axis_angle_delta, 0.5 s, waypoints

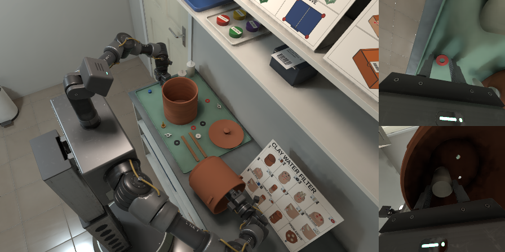R 435 -304 153, -9 99 -8, 1 -8 -100, 51. L 566 501 17, 0 0 -100, 20 -98 0, 39. Base. Camera 33 -644 1317, 32 49 -81, 85 -53 1

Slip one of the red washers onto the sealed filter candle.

right position: -0.1 1.3 -0.1; rotation: 0.99 0.13 0.07 0.2; gripper: 4.1
left position: 0.0 0.0 -0.1; rotation: 0.28 0.83 -0.49 0.1; gripper: 3.9
base: 0.0 0.0 0.0
